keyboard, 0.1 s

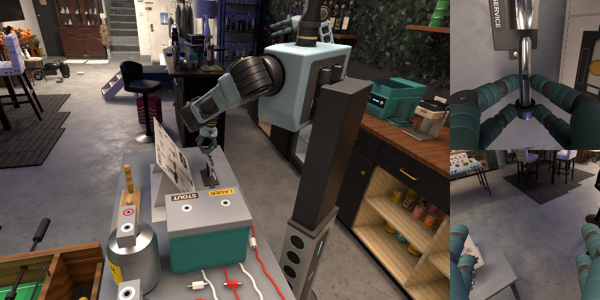R 251 97 1403, -90 35 25, 29 7 95, 112, tips 19 -66 131, 19 66 131, -19 66 131, -19 -66 131. L -70 631 1127, -14 99 -2, -96 -15 -23, 7, tips 19 11 130, 19 -12 130, -19 -15 131, -19 16 131. Base. Camera 735, 2 49 87, 100 -4 0

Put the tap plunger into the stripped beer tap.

L> d1 s2 x7
